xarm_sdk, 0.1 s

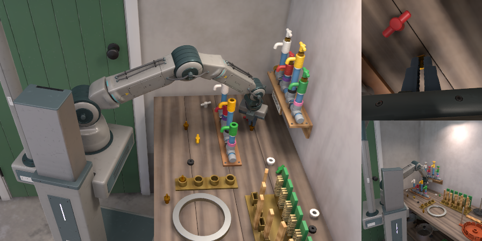R 434 -579 806, 26 -6 -96, -23 -97 0, 6. Base. Camera -893 -564 1898, 75 17 -64, 23 -97 1
arm.set_servo_cartesian([434.0, -578.7, 805.6, 179.8, -15.3, -13.3])
arm.set_gripper_position(47)
base.move(0.0, 0.0, 0.0)

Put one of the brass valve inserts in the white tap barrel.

arm.set_servo_cartesian([433.6, -577.4, 818.4, 179.7, -15.3, -13.3])
arm.set_gripper_position(1)
